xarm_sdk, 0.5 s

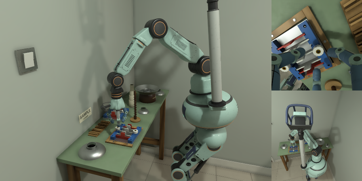R 433 286 81, -1 0 -100, 35 -93 0, 51, tips 0 -34 147, 28 16 147, -29 17 147. Base. Camera 126 1280 634, 19 -92 -33, -98 -19 -2
arm.set_servo_cartesian([433.2, 286.3, 81.0, -179.7, 0.6, 20.8])
arm.set_gripper_position(304)
arm.move_thumb(0.0, -34.4, 146.7)
arm.move_index(28.3, 16.3, 147.1)
arm.move_middle(-28.5, 16.6, 147.1)
base.move(0.0, 0.0, 0.0)

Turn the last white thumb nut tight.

arm.set_servo_cartesian([409.2, 289.9, 168.1, -179.7, 0.3, 21.3])
arm.set_gripper_position(441)
arm.move_thumb(0.0, -45.0, 146.5)
arm.move_index(38.8, 22.3, 146.9)
arm.move_middle(-38.7, 22.6, 146.9)
base.move(-0.3, -0.1, 0.0)
